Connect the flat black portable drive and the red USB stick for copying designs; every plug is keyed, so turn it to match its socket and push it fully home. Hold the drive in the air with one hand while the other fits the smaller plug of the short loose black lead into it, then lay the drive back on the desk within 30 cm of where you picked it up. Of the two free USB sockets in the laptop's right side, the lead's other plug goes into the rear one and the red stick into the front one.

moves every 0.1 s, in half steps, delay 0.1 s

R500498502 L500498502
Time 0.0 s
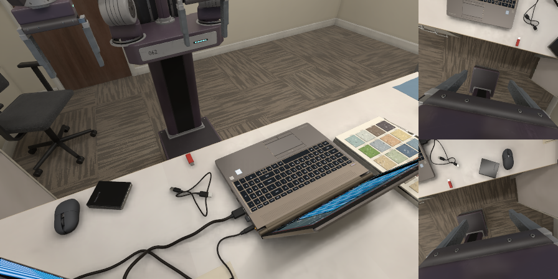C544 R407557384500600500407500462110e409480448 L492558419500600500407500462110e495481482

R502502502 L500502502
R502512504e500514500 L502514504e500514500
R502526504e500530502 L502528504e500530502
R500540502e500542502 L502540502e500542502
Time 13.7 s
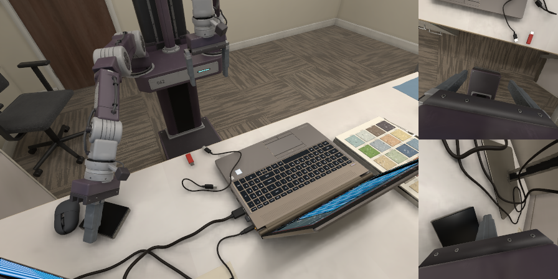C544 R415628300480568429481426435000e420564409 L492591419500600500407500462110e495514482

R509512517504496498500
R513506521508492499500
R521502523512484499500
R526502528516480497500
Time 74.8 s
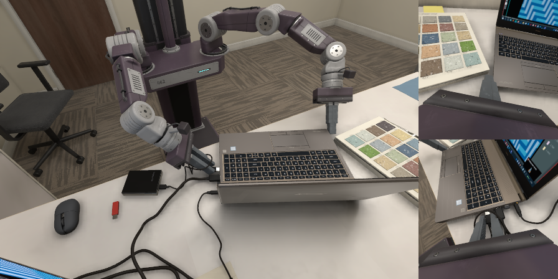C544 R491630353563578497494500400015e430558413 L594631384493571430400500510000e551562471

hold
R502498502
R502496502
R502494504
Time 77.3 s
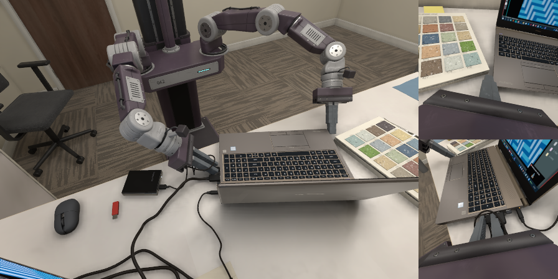C544 R494630353569572500499501400015e430563412 L594631384494571430400501509000e551562471

hold
hold
R512498503
R508498503
R506498502
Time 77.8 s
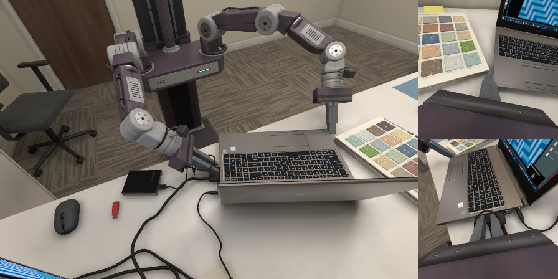C544 R494630353569572500500501400015e430563412 L594631384494571430400501509000e551562470

R502498502
R500498502
hold
R498498502
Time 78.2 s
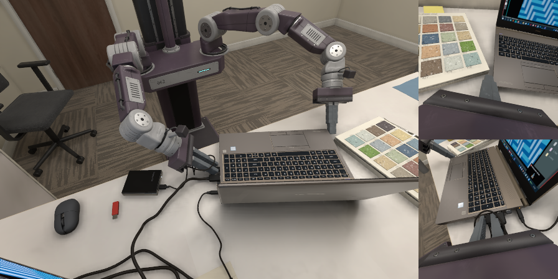C544 R494630353570571500499501400015e429563412 L594631384494571430400501510000e551562471

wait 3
R500498502
R502498502
hold
hold
R502498502500500500510
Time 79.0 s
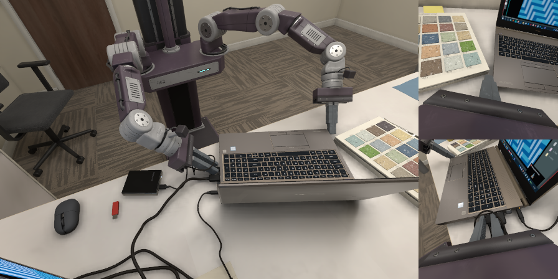C544 R494630353570571500499501400015e429563412 L594631384494571430400501510000e551562471

R502498502500500500507
hold
hold
hold
hold
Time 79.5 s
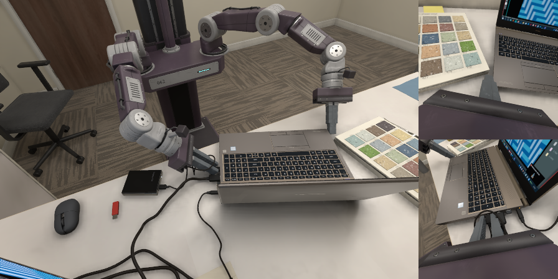C544 R494630353570572500499501400015e429563412 L594631384494571430400501510000e551562471

hold
hold
hold
hold
R494496502
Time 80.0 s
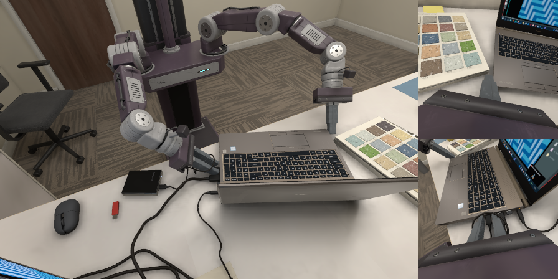C544 R494630353570571500499501400022e430563412 L594631384494571430400500510000e551562471

R490490501
R482480503
R472470502
R462458502
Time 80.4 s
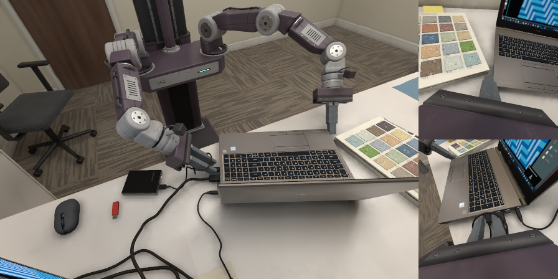C544 R492628353570571500499501400022e429561412 L594631384493571430400500510000e551562471

R456450503
R454446503
R452442503
R458448501
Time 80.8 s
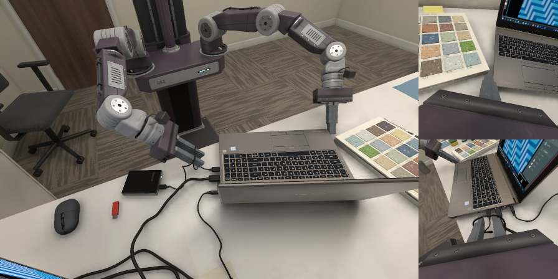C544 R483617353570571500499500400022e424553413 L594631384493571430400500510000e551562471

R470462502
R484480503
R492490501
hold
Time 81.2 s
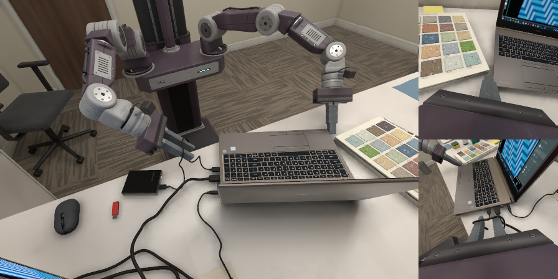C544 R478611353570571500499500400022e420548415 L594631384494571430400500510000e551562471

hold
hold
R492504501500502506500
R484510501501504516500
R474516500502510528500
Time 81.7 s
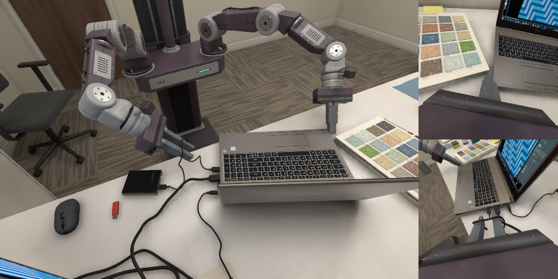C544 R477611353569573500499501400022e420548415 L594631384494571430400500510000e551562471

R464520500502514538500
R454520499501520542500
R448518499503526542500
R442514494506534538500
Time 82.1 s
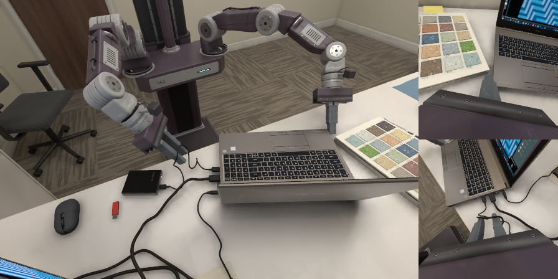C544 R470615352549587496489501401022e423545417 L594631384494571430400500510000e551562471

R438512492506540530500
R433506486505548520500
R429502479503554512500
R430500473502556504500
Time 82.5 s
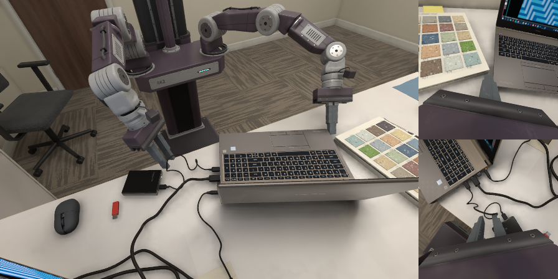C544 R458618350527596489461501408022e424541419 L594631384493571430400500510000e551562471

R432498470498556500505
R430500461492556495500
R427500455489556491510
R427502449487554489500
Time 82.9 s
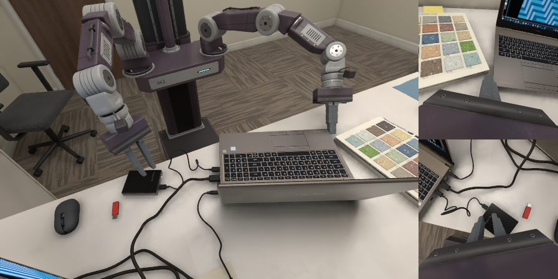C544 R443618344521595478428500431026e419538420 L594631384493571430400500510000e551562471

R427506445485550491504
R432512441481544491500
R438516442480538493500
R451514453484528495500
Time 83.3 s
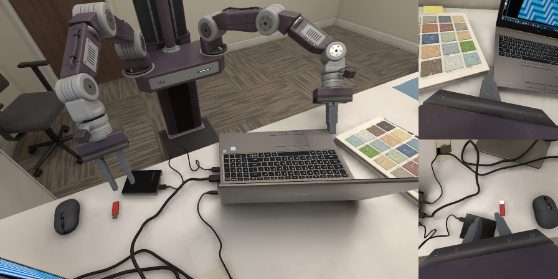C544 R428620333517591461408500461036e413538420 L594631384494571430400500510000e551562471

R468508468488516497500
R485502485494508500500
R494500496498504500503
R500498500498500500500
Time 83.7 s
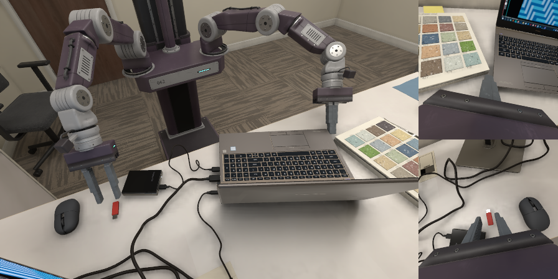C544 R421622325513587452403500475036e411541418 L594631384494571430400501510000e552562471

hold
hold
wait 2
R500506500
R500516500
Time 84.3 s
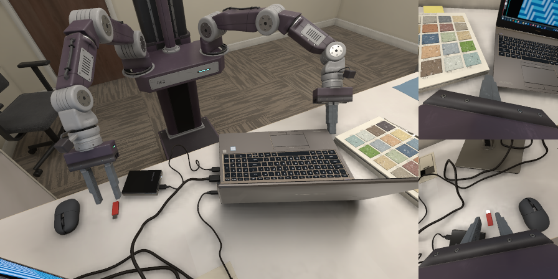C544 R421622325513587452403500475039e411541418 L594631384494571430400501510000e551562471

R500528496
R500536494500502500500
R501534492
R501528492
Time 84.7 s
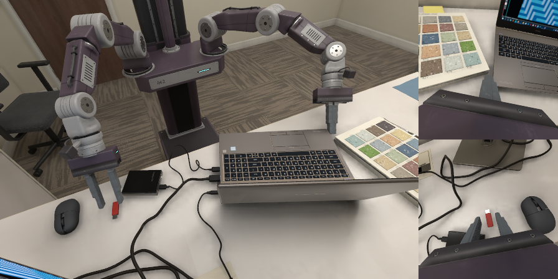C544 R421628324512587452403500476039e411544416 L594631384494571430400501510000e551562471

R500516494
R500508498
R500502500
hold
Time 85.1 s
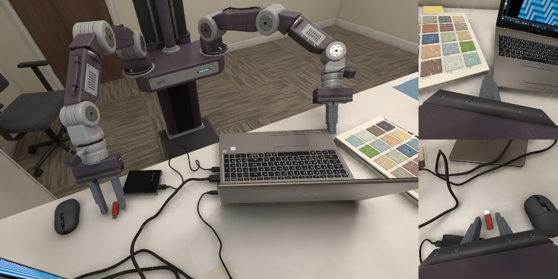C544 R421632322512587452403500476039e412548414 L594631384494571430400501510000e551562471

hold
R498498502500500500461
hold
hold
hold
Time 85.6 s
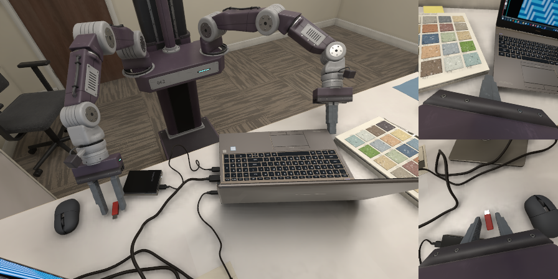C544 R421632322512587452403500476037e412548414 L594631384494571430400501510000e551562471

hold
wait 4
R500490502
R500482502
R500468502
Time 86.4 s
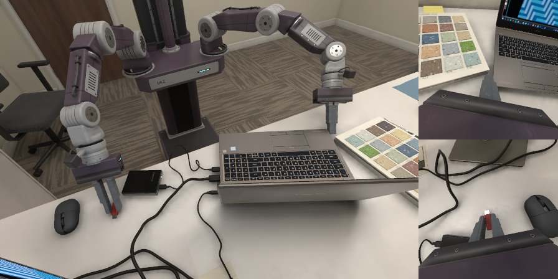C544 R421632322512587452403500476016e412548414 L594631384494571430400501510000e551562471

R498460500
R498464502
R498476502
R500486502
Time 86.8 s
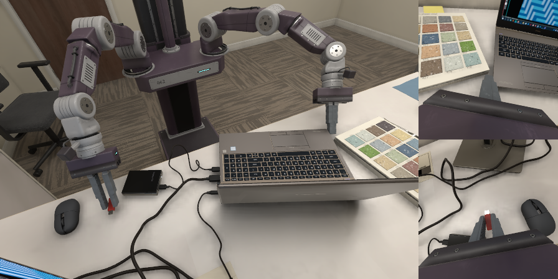C544 R421625322512587452403500476016e412545416 L594631384494571430400501510000e551562471

hold
hold
hold
R505486510500494500500
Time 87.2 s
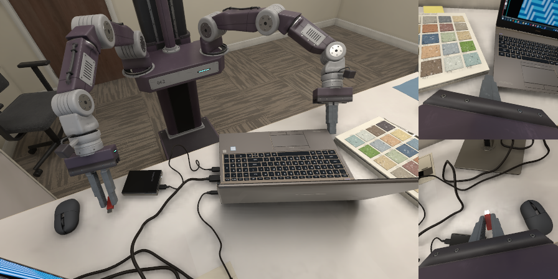C544 R421624322512587452403500476016e412544416 L594631384494571430400501510000e551562471

R517470521500486500500
R534454538500476500500
R547444551500468500500
R560444562500458500500
